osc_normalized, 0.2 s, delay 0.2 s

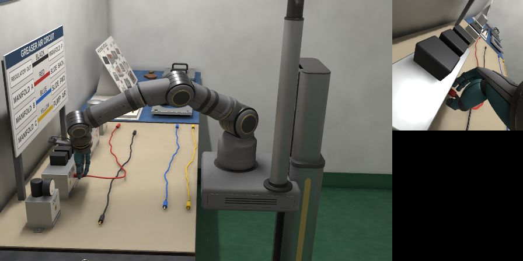R 566 94 872, 8 14 -99, -8 -99 -15, 26, tips 12 20 105, 20 59 106, 5 59 105. Base. Camera 192 1479 1558, 0 -94 -35, -100 -1 3

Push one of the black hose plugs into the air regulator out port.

[-0.158, -0.002, 0.135, 0.000, 0.000, 0.000, 0.34, 0.000, 0.000, 0.000, 0.000, 0.000, 0.000, 0.000, 0.000, 0.000, 0.000, 0.000, 0.000]
